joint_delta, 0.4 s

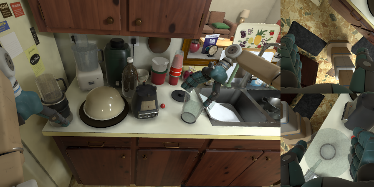R joints 17 59 67 96 -96 -2, 482 -488 211, 11 62 -78, 99 -17 1, 123, tips 0 -71 185, 43 78 186, 14 78 186, -14 78 186, -43 78 186. L joints 54 16 64 18 -116 100, 653 242 255, 0 0 -100, 0 -100 0, 156, tips 0 97 180, 43 -93 183, 14 -93 183, -14 -93 183, -43 -93 183. Torso joints 743. Camera 200 164 699, 59 -51 -62, -62 -79 5

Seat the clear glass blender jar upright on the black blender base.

R501499499499499500498t500499500i500500500m500500500r500500500l500500500 L500500501500500500500
